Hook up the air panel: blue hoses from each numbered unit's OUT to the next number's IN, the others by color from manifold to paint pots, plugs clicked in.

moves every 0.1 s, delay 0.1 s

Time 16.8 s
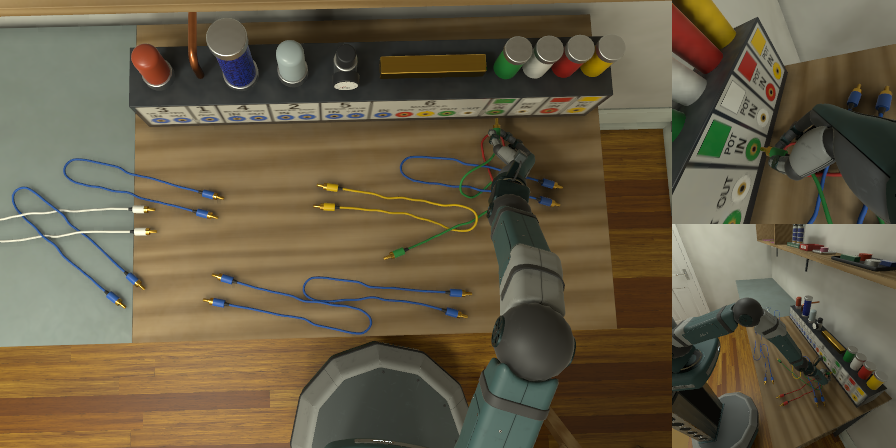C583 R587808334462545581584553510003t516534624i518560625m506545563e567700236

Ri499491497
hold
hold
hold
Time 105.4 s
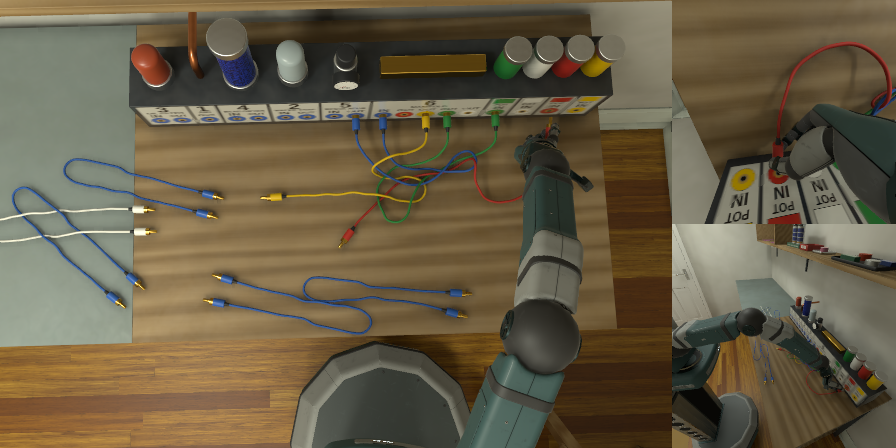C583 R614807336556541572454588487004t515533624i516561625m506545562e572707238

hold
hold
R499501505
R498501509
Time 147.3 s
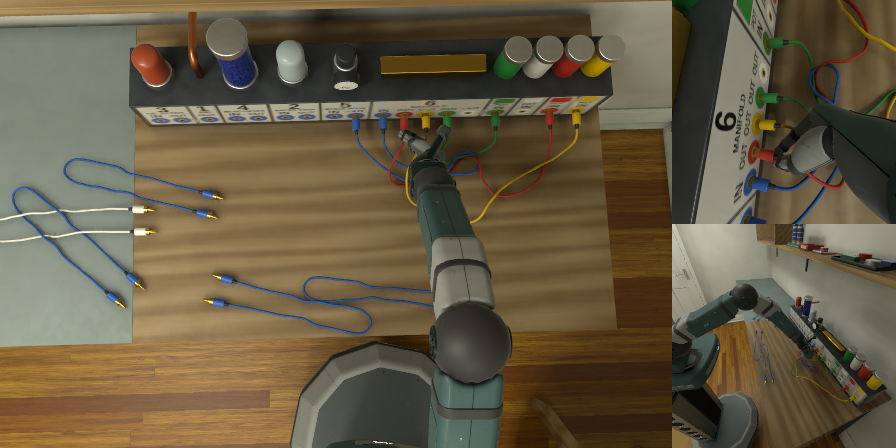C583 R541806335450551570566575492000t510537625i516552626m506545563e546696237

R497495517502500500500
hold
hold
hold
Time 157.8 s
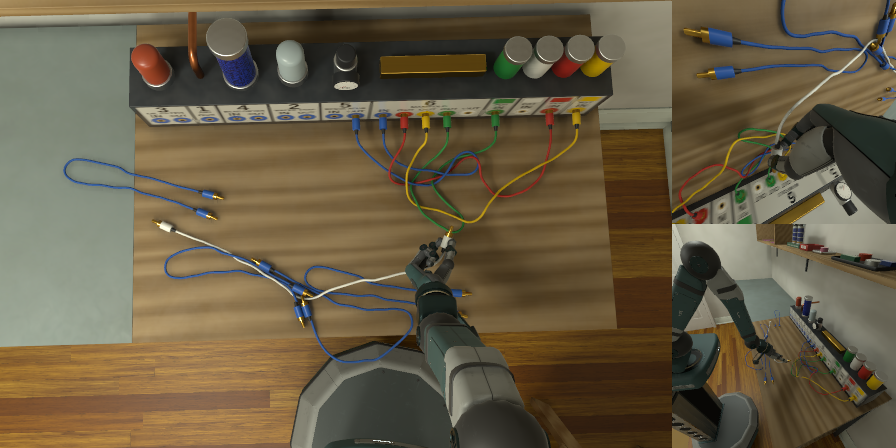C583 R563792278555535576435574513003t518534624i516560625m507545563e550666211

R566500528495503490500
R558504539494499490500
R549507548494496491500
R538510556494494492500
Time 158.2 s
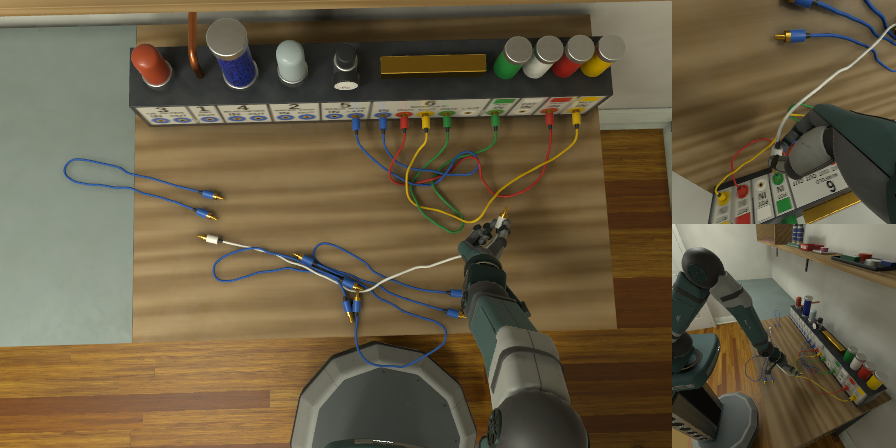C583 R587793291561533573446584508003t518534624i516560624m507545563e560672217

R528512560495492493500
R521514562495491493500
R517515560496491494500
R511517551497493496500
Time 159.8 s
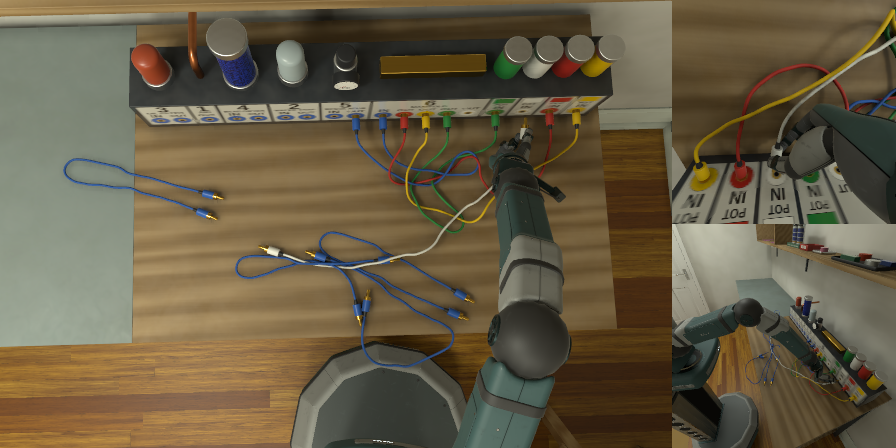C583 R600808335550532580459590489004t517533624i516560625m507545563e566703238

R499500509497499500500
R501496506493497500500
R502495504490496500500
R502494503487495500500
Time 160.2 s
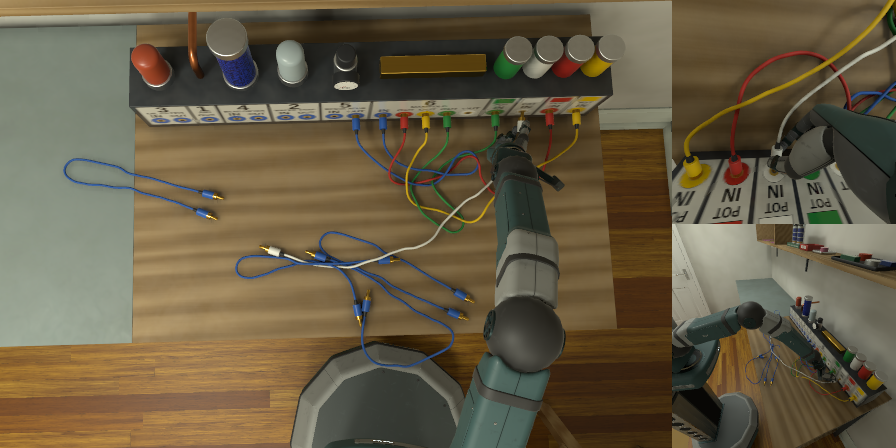C583 R599808338548538579459589482004t517533624i516560625m507545563e566705239

R503494503487494500500t501511497i502490497
R502496504491496500500t500513496i502488496
R502498505t500515495i502485495
R501499506t500516494i503483494
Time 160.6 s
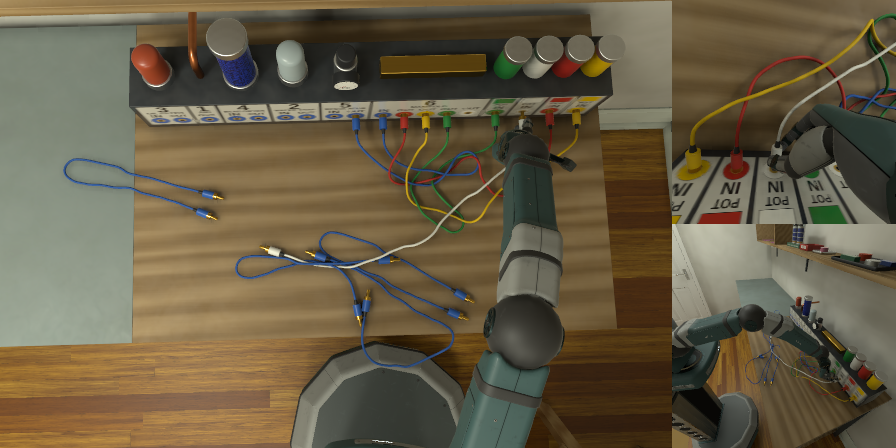C583 R599806339543550575460585466003t518534624i516560625m507545563e566708240

R501499507t500518493i503481492
R501500507t500518493i504480492
R501500507
R500500507t498517494
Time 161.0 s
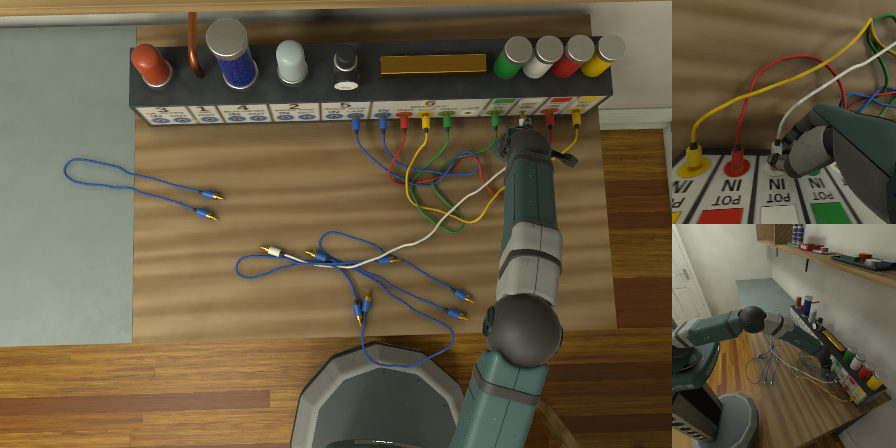C583 R600806340543550575460585466002t520536623i516561625m507545563e566709240

hold
hold
hold
Rt498516494i501479491
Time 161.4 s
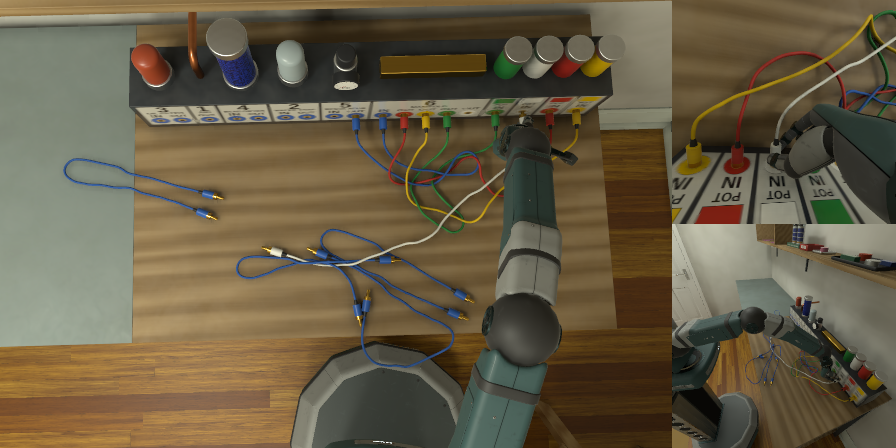C583 R600806341543550575460585466002t520536624i518561625m507545563e566709240

R500500503t499508498i500490497
R500500501t500499500i501500500
R500501497503501500500t500498500i502503500
R501502492505502500500t500498500
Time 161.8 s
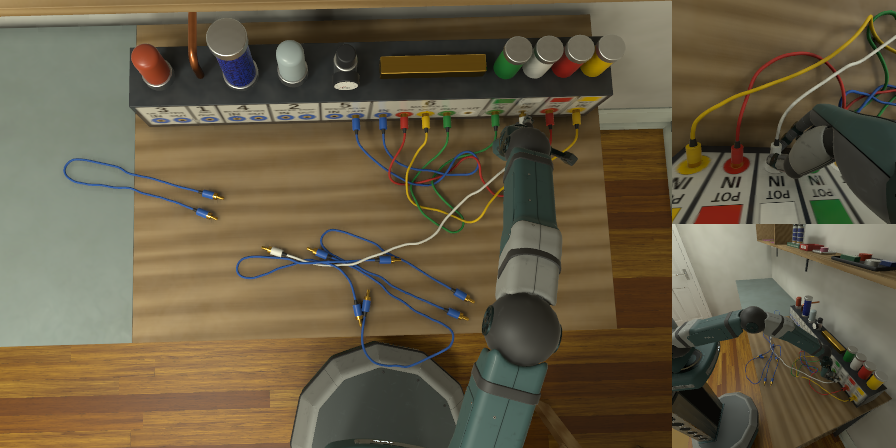C583 R599806340544549576460586468005t520534624i518562625m507545563e566708240

R501503487508504500500
R500503484510505500500t495500500i497501500m499498511
R500502486510505500500t496503499i498497499m499498510
R500502491509504500500t497508498i499492498m500499505
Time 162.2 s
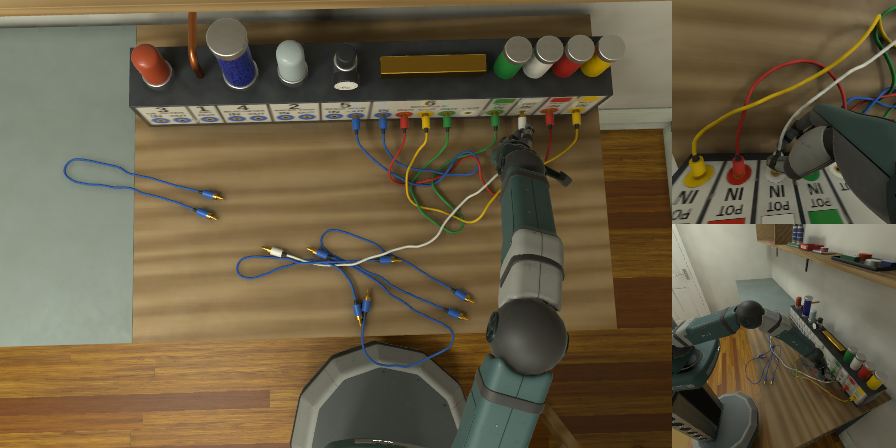C583 R600807335549539578459589481005t517534624i516564625m506543571e566702237

R500501496506502500500t498497501i499499501m500501504
Rt500501500i500499500m500501502
Rt499494501i499504501m500500502
Rm500500501
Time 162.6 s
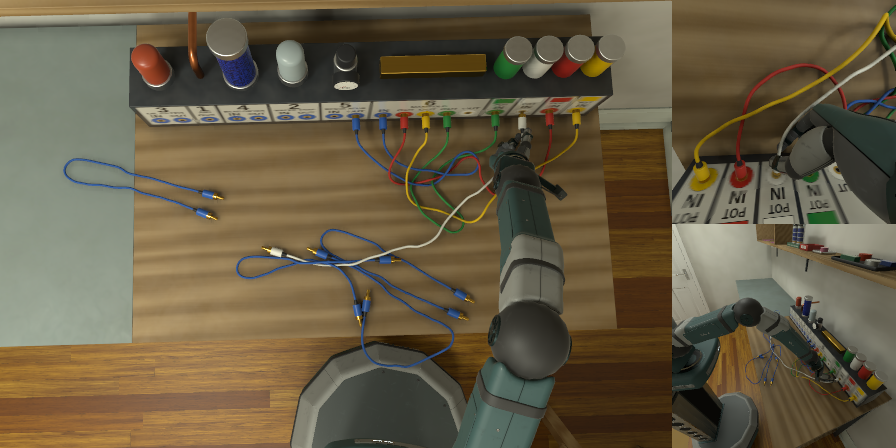C583 R600807334550535579458590487002t516535624i516561625m506544573e566701237

Rt500502501i500498501
R499501500
R498501500i500495500
Rt500505500i501494500
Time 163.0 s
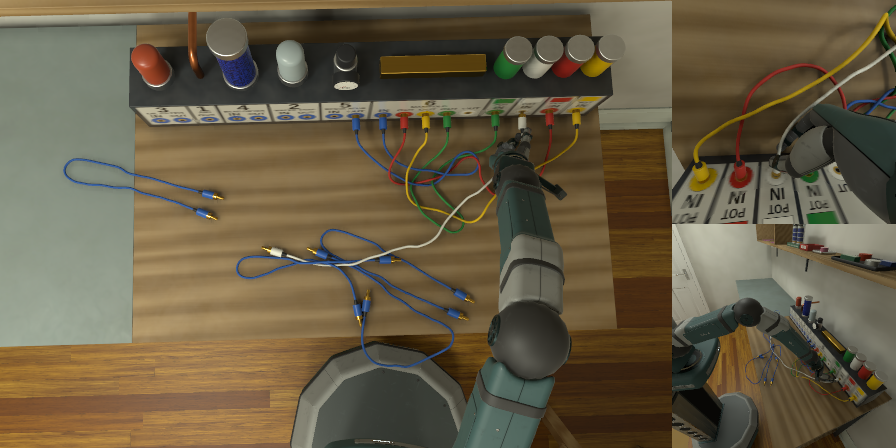C583 R600807334550535579458590487000t516536625i516559626m506543574e566701237

Rt500505500i501494500
R501500501t500502500i501494500
R501499503t499504499i500496499
R501498508t500511497i501489497m500500498
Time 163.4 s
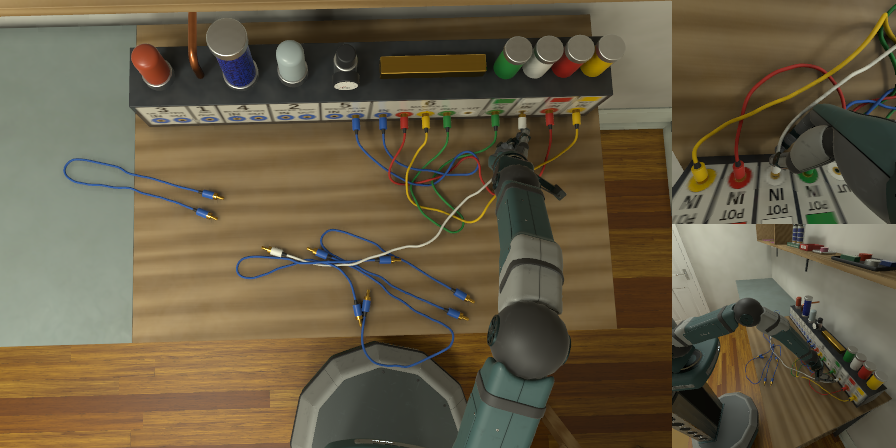C583 R600807334550535579458590487000t516538625i516556627m506543574e566701237

R499497512t501516495i503484494m500500497
R498497515501500501500t500517494i503481493m500500497
R498496518t499516494m500500497
R499496519m500500497
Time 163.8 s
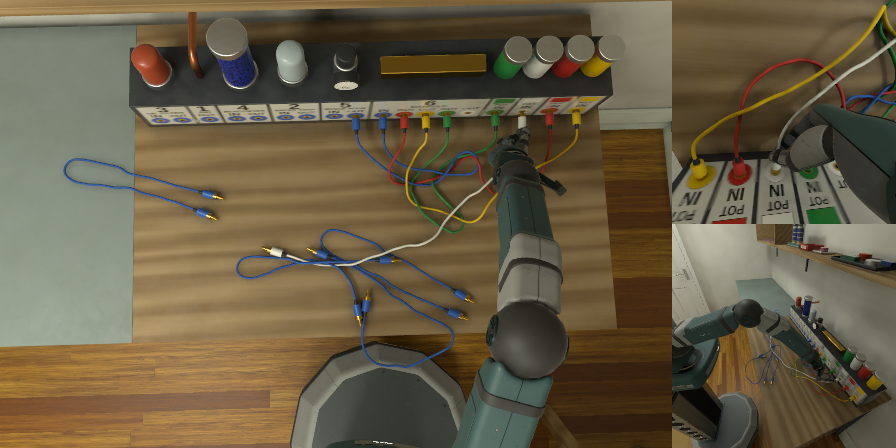C583 R599807336550536579457589486000t521542624i516557627m506544571e566703238

R499496520m500500497
R499496520
Rm500500497
hold
hold
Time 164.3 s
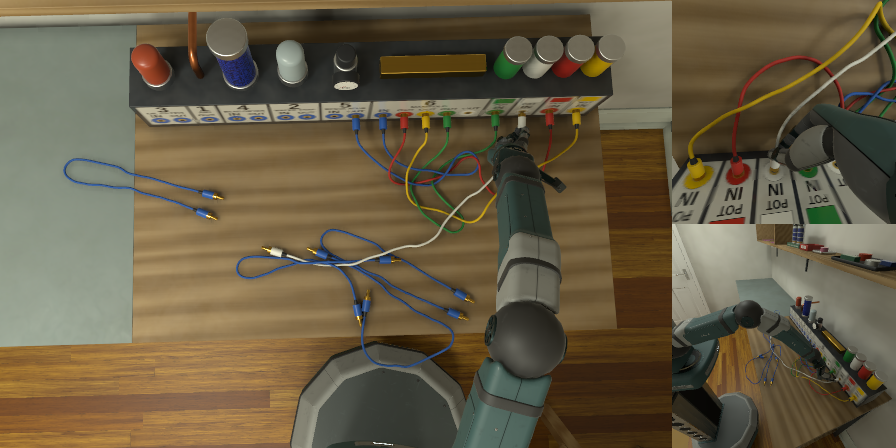C583 R599806336550538578457589485000t522543624i516558627m506544567e565703238

R500494518m500500497
R501493518
R502493519
R502493520m500501499
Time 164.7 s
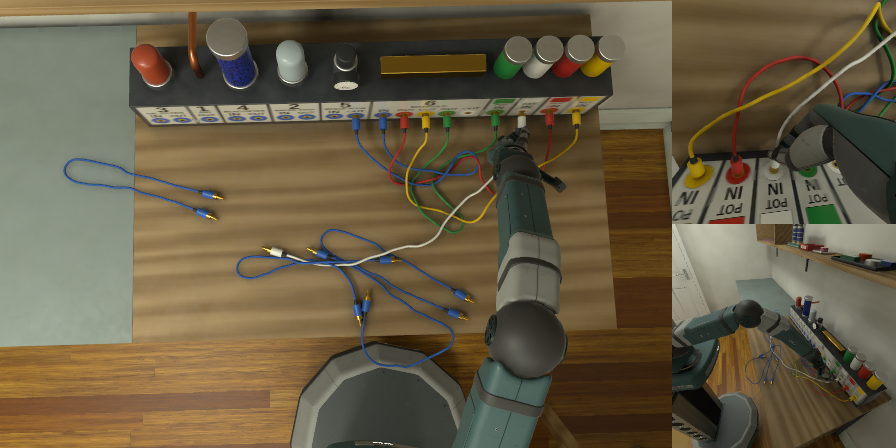C583 R599806336550538578457589485000t522543624i516558627m506544564e565703238

R502493520
hold
R501495517
hold
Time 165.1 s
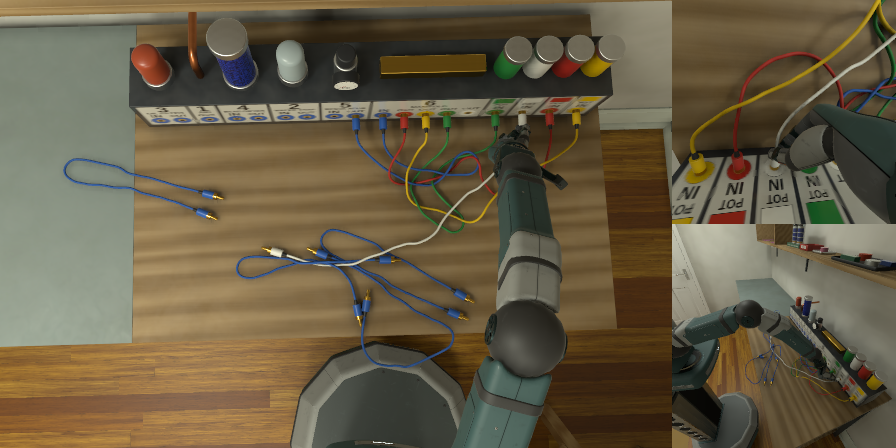C583 R599805337550538578457589485000t522543624i516558627m506545563e565703238

hold
R500498507t495513495
R498500498503500499500t494505497i502487495m500500502
R497501493t494493500i501500498m500500505
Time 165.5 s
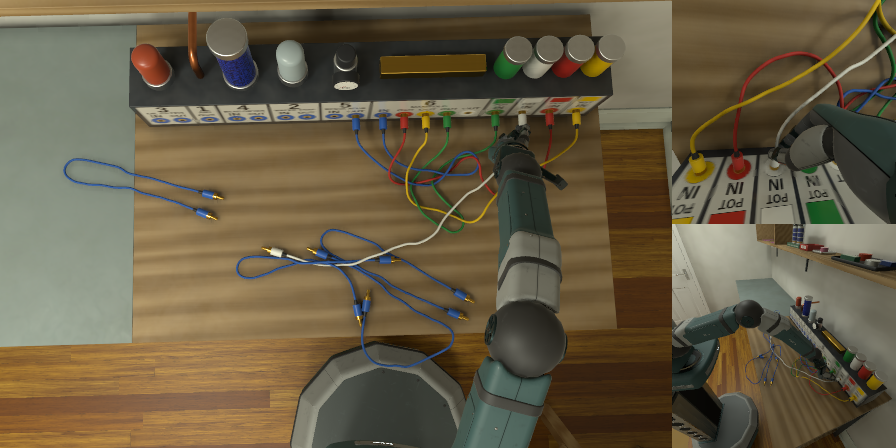C583 R599805337550537579457589486000t522543624i516558627m506545563e565702238

R495498489501501500500t494494500i500501498m500499506
R490493485502504503500t496482500i499516499
R481488483502507506500t499492501i499508501
R467484478503512511500t499484500i499515500m500500502
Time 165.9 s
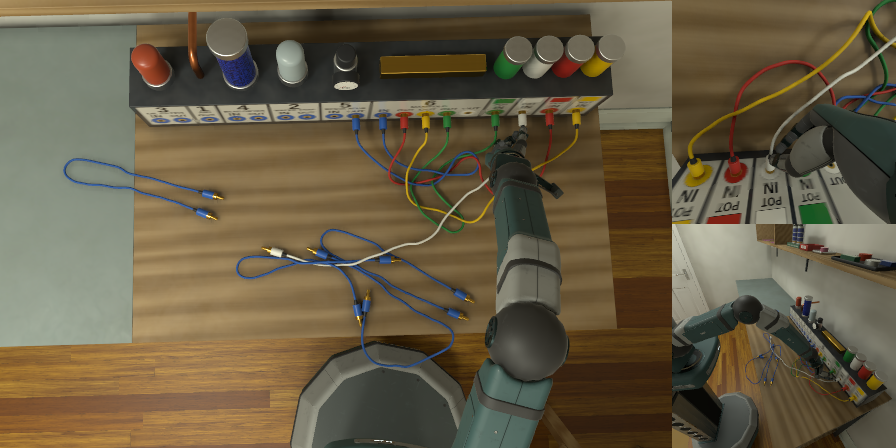C583 R596804333552536578454588490008t515531624i516563625m506544569e563695235

R454482473505516516500t500485500i500514500m500500502
R447482471505520520500t500487500m500500502
R444483472504521522500i500507500m500500504
R443484473504521522500
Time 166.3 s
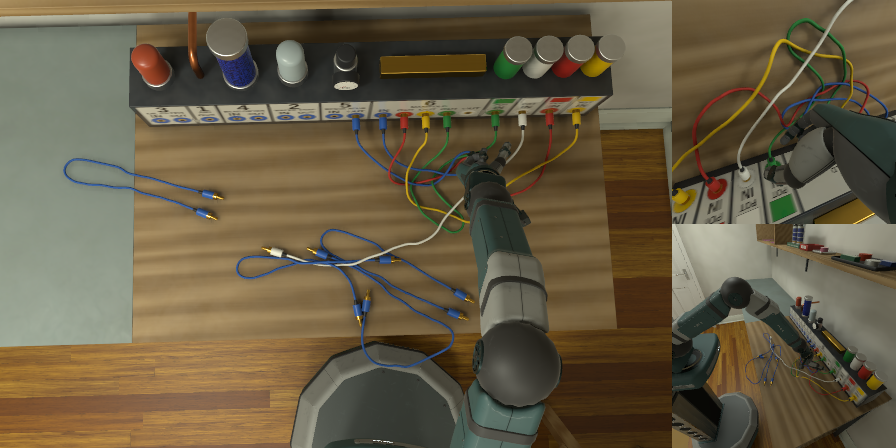C583 R577797321560544567435575508030t515516624i515578625m506544572e554682228

R443484473504521522500
R443485473502521523500
R443485473501521524500
R443487473501520524500
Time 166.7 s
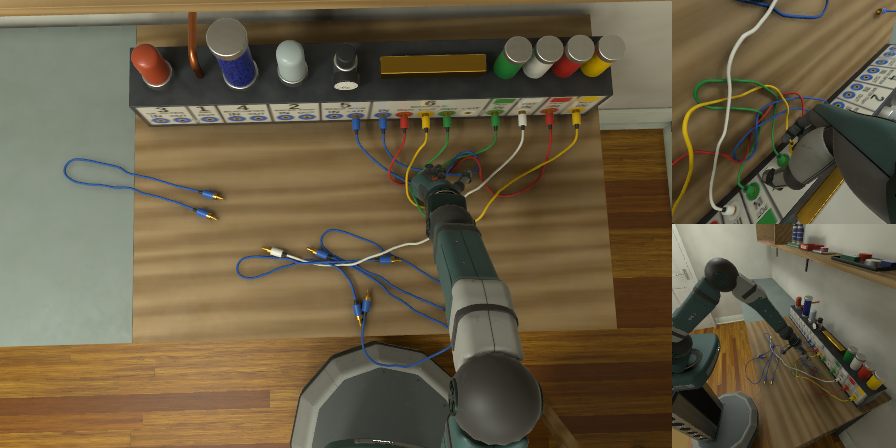C583 R555791309560561551420550533032t515514624i515579625m506544575e545672219

R442489472500520524500
R442492472499519524500
R443493472498519524500
R443495472497519524500
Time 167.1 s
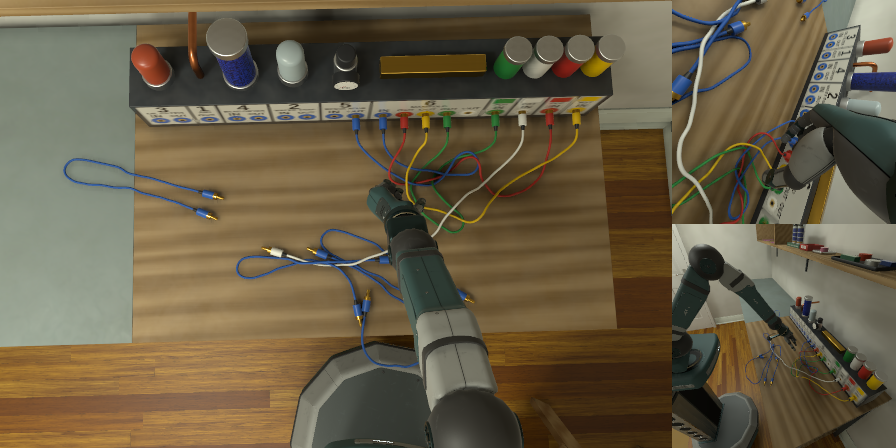C583 R531787297548580536421523556032t515514625i515579625m506544575e537666211

R443498471496519525500
R443500471496518524500
R444502472495517524500
R443504471493517524500
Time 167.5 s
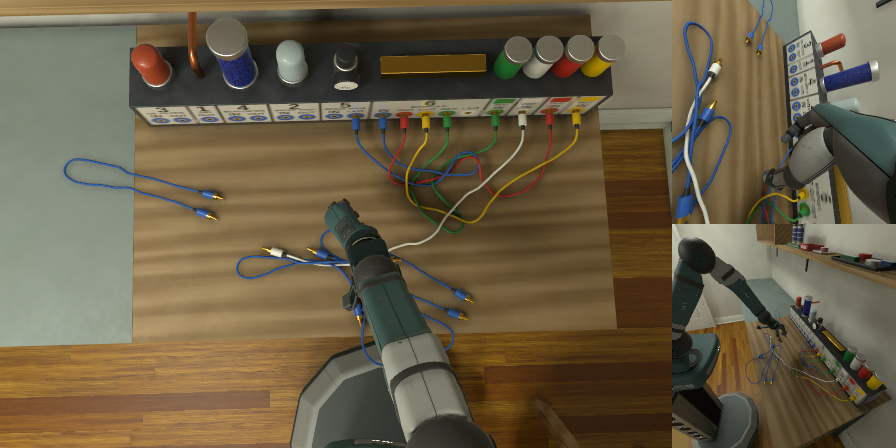C583 R508787285525594521434501575032t515514625i515579625m506544575e531664205

R444506471492517524500
R444508471491516524500
R445508471490516523500
R446508471490516523500
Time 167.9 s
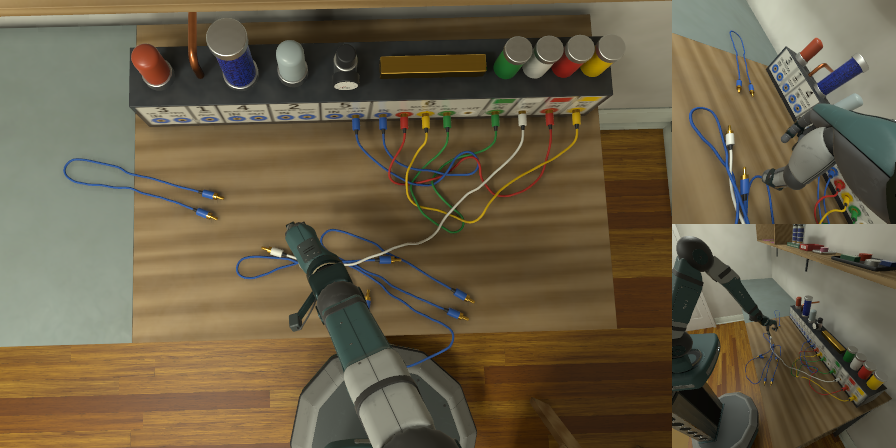C583 R485790272496600507455492589032t515514625i515579625m506544575e523665204

R450509473489515522500
R463511480491513517500
R478511488493510512500
R490507495496506507500
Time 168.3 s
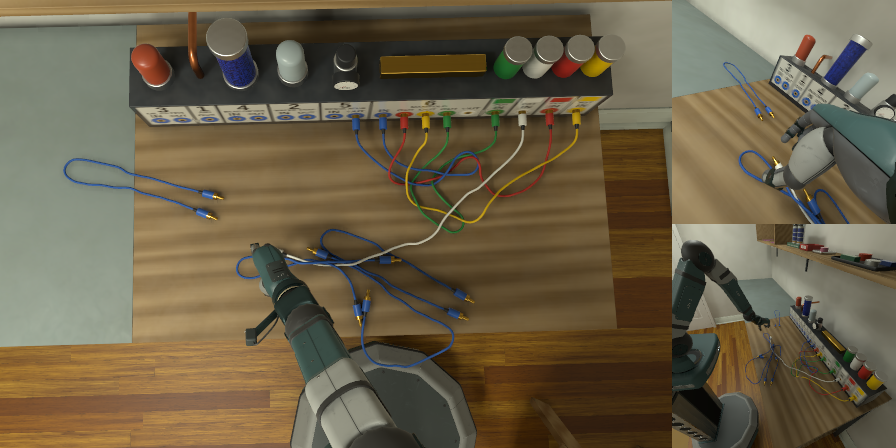C583 R466794263469595497476495597032t515514625i515579625m506544575e515668205

hold
R499500499
hold
hold
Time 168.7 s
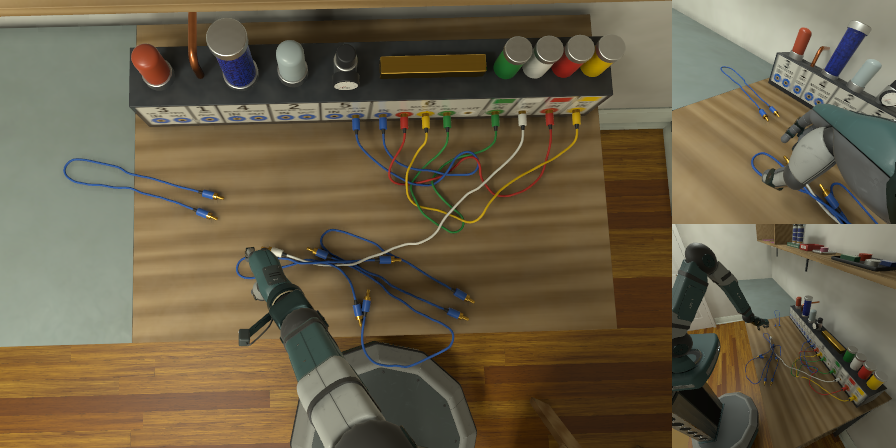C583 R465795262465594496480497598032t515514625i515579625m506544575e515669205

Rt500497501i500504501
Rt500489501i500513501
Rt500481500i500521500
Rt500478498i500521498
Rt500484497i500513497
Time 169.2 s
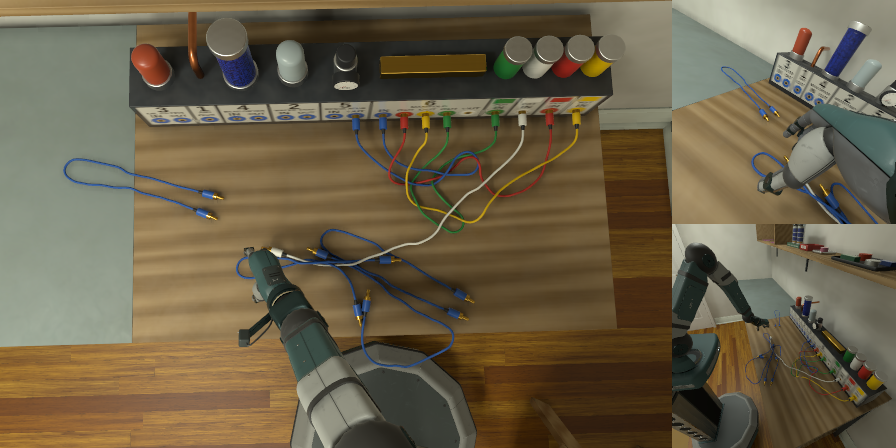C583 R465795262465594496480497598060t515497625i515600626m506544575e515669205

Rt500491498
hold
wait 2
Rt500505502i500491502
Rt500512502i500482498
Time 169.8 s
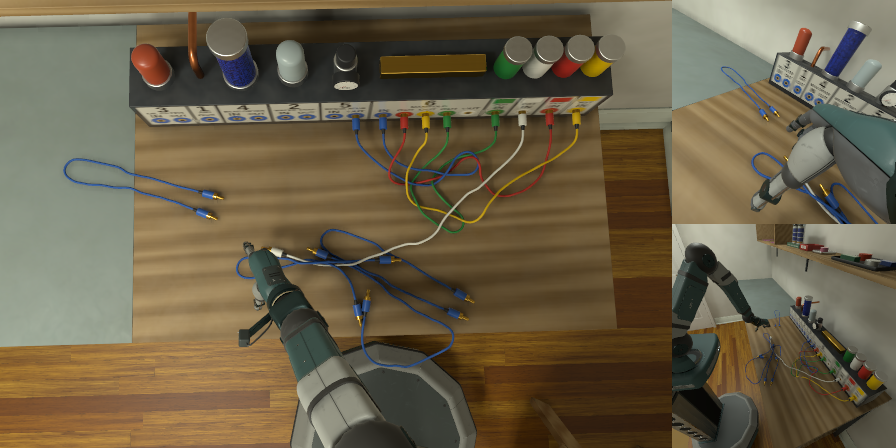C583 R465795262466594496480497598072t515488623i515605624m506544575e515669205

Ri500484496
Rt500512500i500487489
Ri500495493
Ri500496493
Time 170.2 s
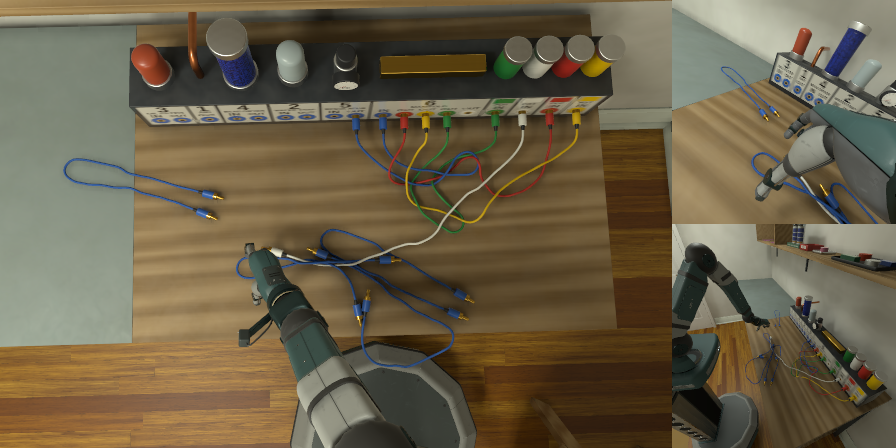C583 R465795262466594496480497598046t515502627i515584617m506544575e515669205

Rt500501497
Rt500505493
Rt500505492
Rt500504492
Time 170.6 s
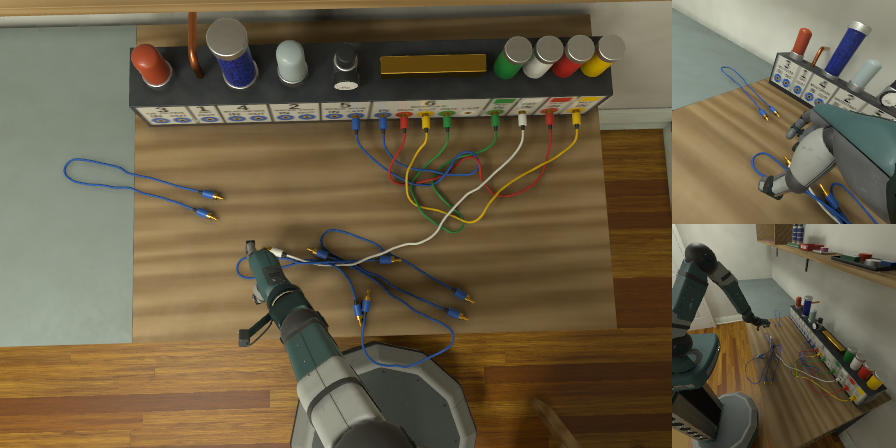C583 R465795262466594496480497598040t515507621i515581613m506544575e515669205

Rt500503494
Rt500502501i500497499m500500499
Rt499500500i501497495m499500500
R500505500t500504494i500498497
R501510500t500503498i500499501m500500499
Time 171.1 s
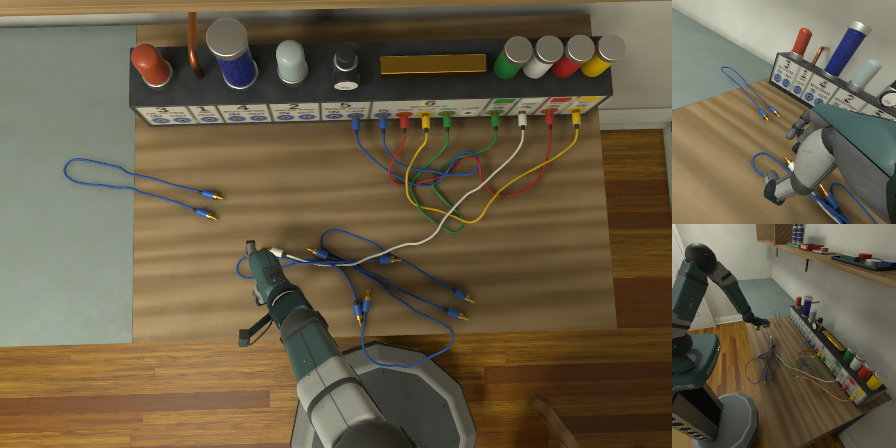C583 R465795262465594496480497598035t515511616i516578610m506544574e514669205

R501513501t500501496i500497499m501500500
R501514501t502508495i501496498
R500513501i501498497
R500514500t501509496i501494499
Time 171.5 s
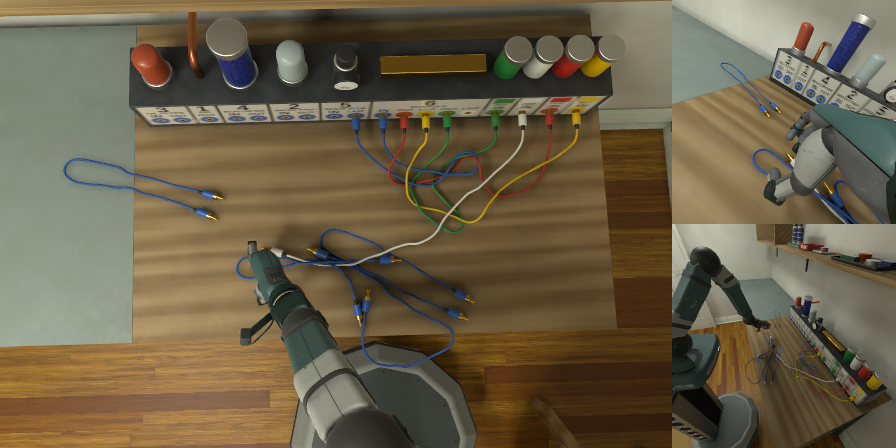C583 R465801262466594496480497598027t516518609i516575608m507544574e512673209

R500513500t501506498
R501513500t501507499
R501513500i501495500
R501513500t500505500i500495500
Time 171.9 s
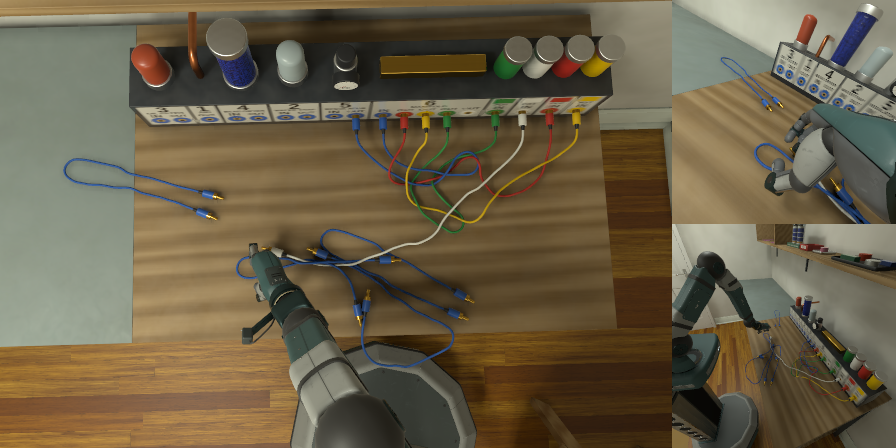C583 R465806262466594496480497598015t517526606i517570608m507544574e510677212

R501513500t500504500i500495500
R500513501t500499500i501495500
R500513501t500499500i500497500
R501514500t500501500i500498500
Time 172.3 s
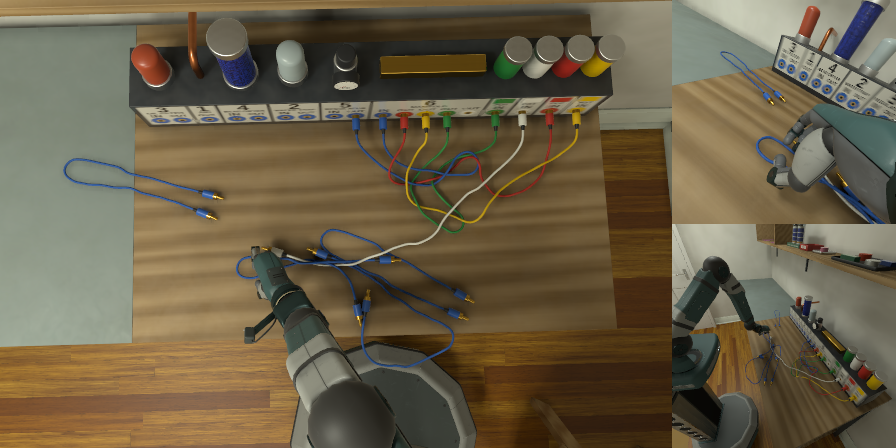C583 R465812263466594496480497598009t518530606i518564608m507544574e507681215

R501513500t500500499i500498499
R500512500t500503498i501495498m500500498
R500513500t500501500i500499500m499500500
R500512500t500504499i500497499m500500499
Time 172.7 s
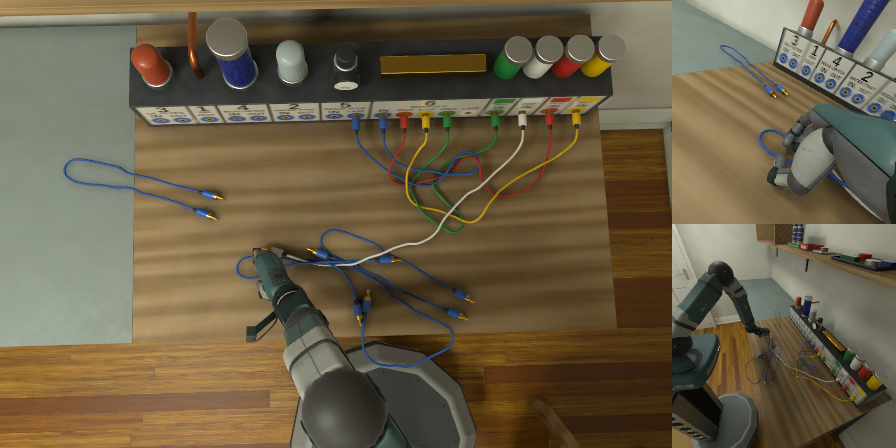C583 R465817262466594496480497598006t517531605i518560607m507544573e505686218

R501507500t500500501i499503501m500500501
R501502500m500500501
hold
Rt500498501
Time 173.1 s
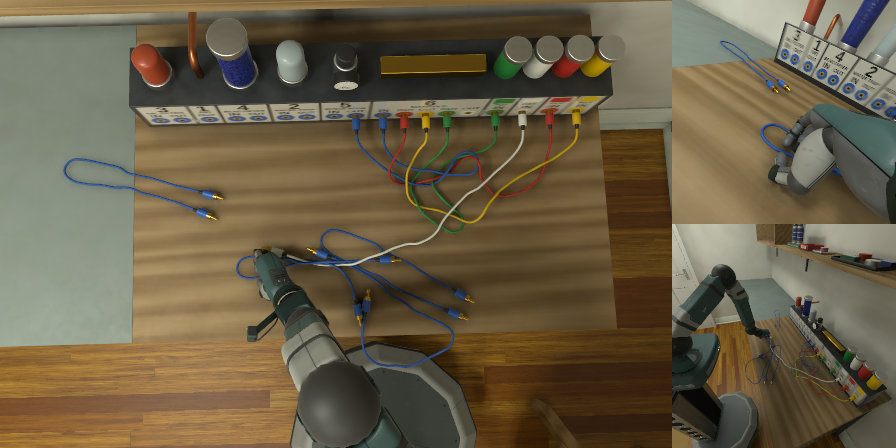C583 R465820262466594496480497598005t518533605i518563608m506544574e505687219

Rt500503501i501495500
hold
hold
Rt499503500i500495500
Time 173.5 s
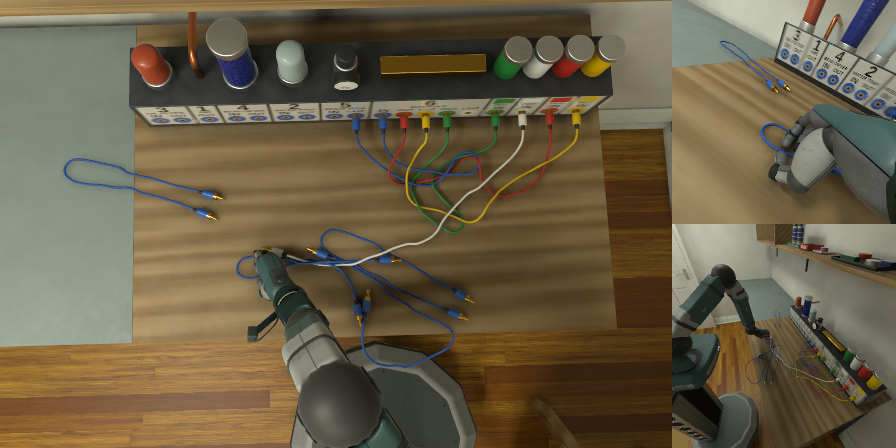C583 R465820262466594496480497598001t518535606i519558608m506544574e505687219

Ri500495500
Ri500495500
Rt500497500
Rt500500499i500498499m500500499
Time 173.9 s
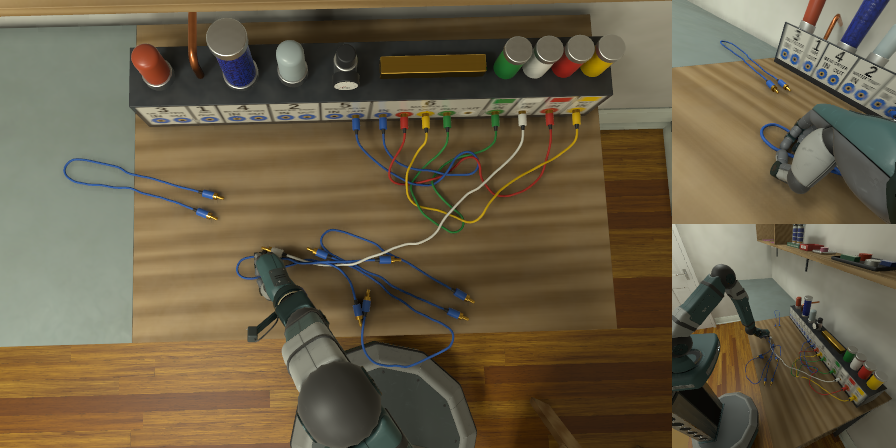C583 R465820262466594496480497598000t518536605i519553608m506543574e505687219

R500501500t500503499i501496498m500500497
R500501500t500503499i501497498
R500501500t500501500i500499499m500500497
Rm500500497
Rm500500497
Rt500501500i500498499m500500497
Rt500502500
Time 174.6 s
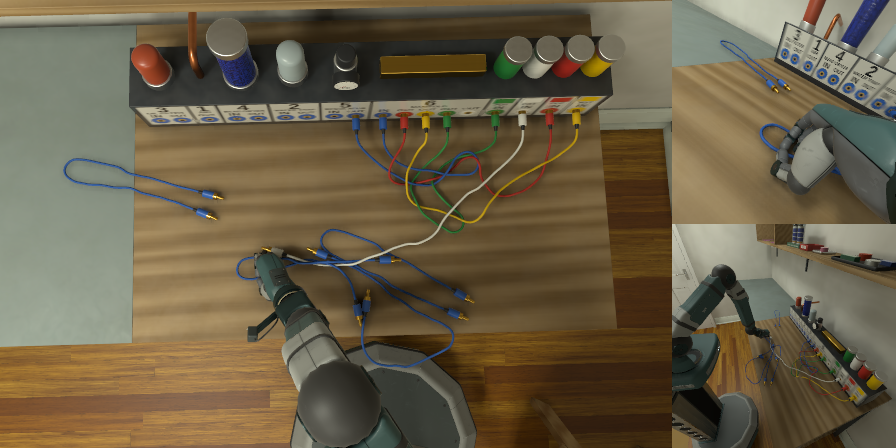C583 R465820262466594496480497598000t518537605i519552607m506544568e505687219

R500499500500500500500t500503500i501497499m500501498
R500495500t500505499i501495498m500500497
R497491500500499500500t500505498i501494497m500500497
R487490498500497500500t500504498i501495497m500500497
R477493496500495500500t500502499i501497498m500501499
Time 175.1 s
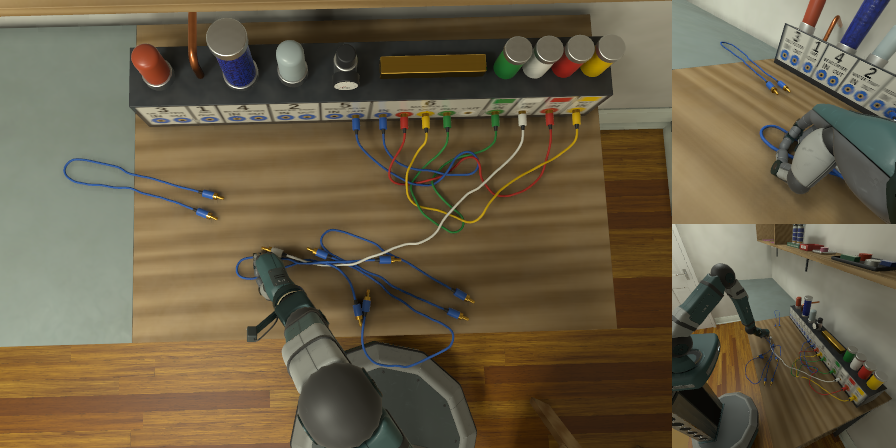C583 R464817262466594496479497598000t518538606i519552608m507544565e505685217

R470497494500494500500
R466499494500493500500m500500501
R465500493500493500500m500500502
R465500493500494501500
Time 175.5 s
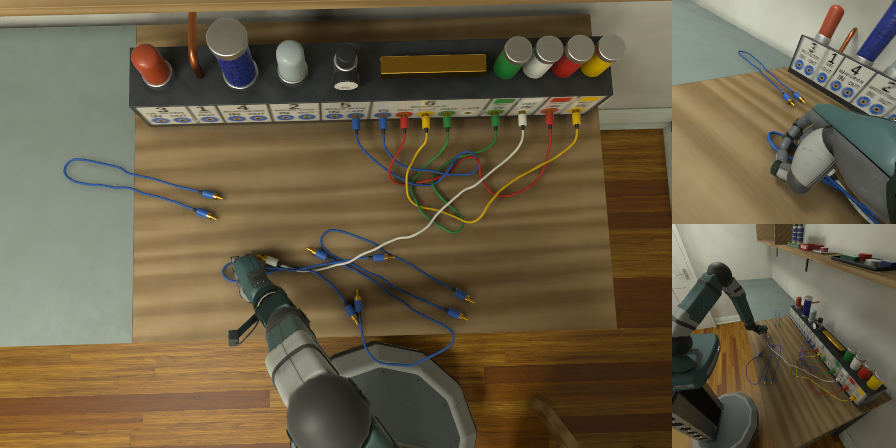C583 R452816260467594493470497595000t518538606i520552608m507545564e500686214

R465500493500494501500
R465500493500494500500
R465500493500494500500
R465500493500494500500
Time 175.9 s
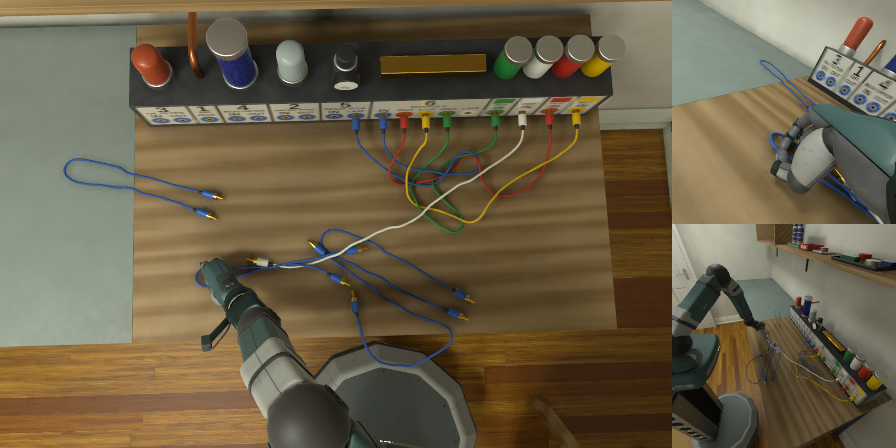C583 R437817257467594490462497593000t518538606i520552608m507545566e494689211

R465500493500494501500t500503499i500496498
R465500493500495501500i500497498
R465500493500495501500
R465500494500495500500i501496498
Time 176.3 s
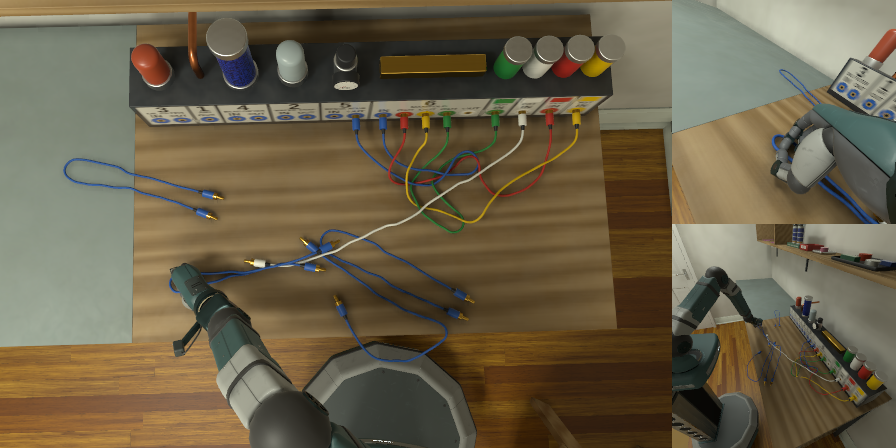C583 R423817255468594488455497589000t518538606i519552608m507545566e488693209

R465500494500495500500m500500499
R465500494500495500500i500497498
R466500495500496501500
R465500496500496501500m500500501
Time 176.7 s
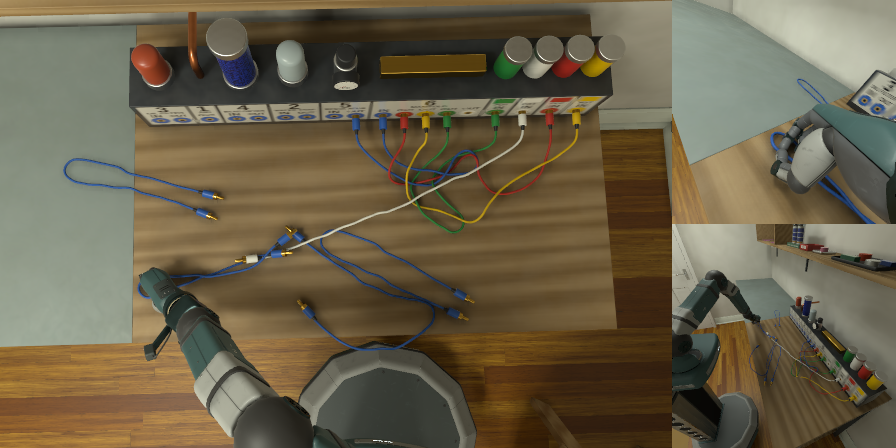C583 R409817252469594485449497586000t518538606i519552608m507545565e483698206

R465499496500496500500
R465500496500496500500
R466500496500496501500
R466500496500496501500
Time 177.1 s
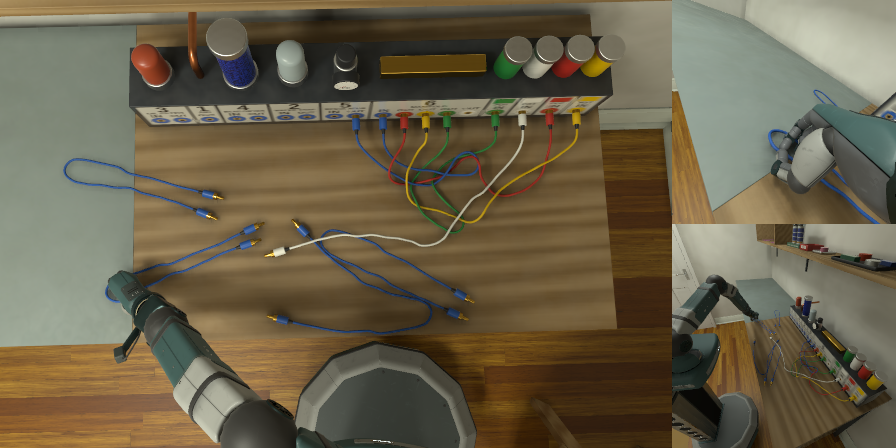C583 R394817251470594484445497583000t518538606i519552608m507545566e478706205

R466499495500497500500
R466500496500497500500
R466500496500497501500
R466500496500497501500
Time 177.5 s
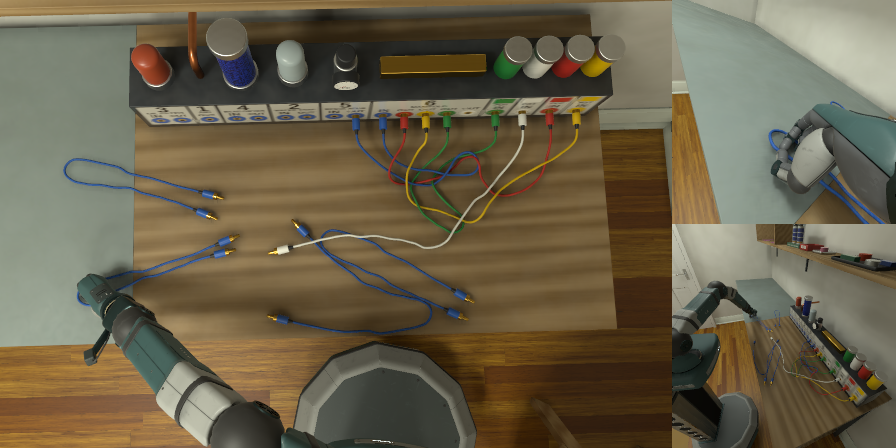C583 R380817249471594482441497580000t518538606i519552608m507545566e473715203

R469499496500497501500
R474500497500498500500
R485500499500499500500t500500499i500501499m500500502
R495498499t500498500i500504499
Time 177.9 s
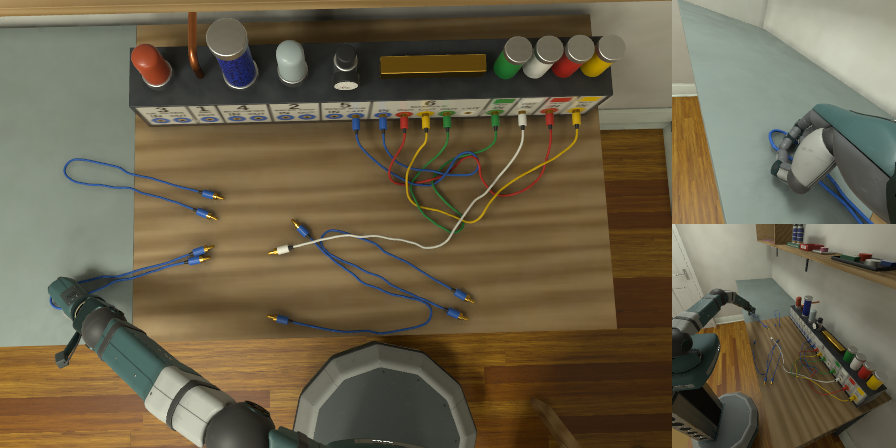C583 R368817248472594481438497578000t518538606i519552608m507545566e471726201

R500489499t499490501i498514500m500498505
R500479500t500495501i499508501m500498505
R500473500t499490500i498511500m500500505
R501470500t500495500m500501504
